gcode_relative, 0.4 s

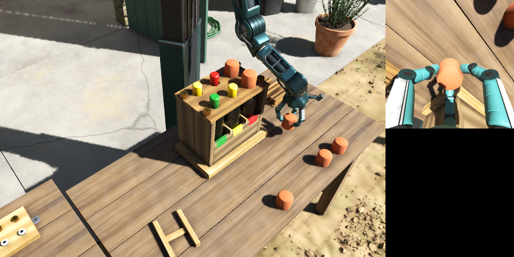R 401 -115 82, 1 0 -100, -25 -97 -1, 48, tips 0 -32 152, 28 16 153, -29 16 152. Base. Camera 342 -1176 1037, -23 66 -72, 94 33 0

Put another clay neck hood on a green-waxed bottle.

G91 G1 X0.1 Y-0.6 Z15.6 A0.0 B0.0 C0.0 S33.4
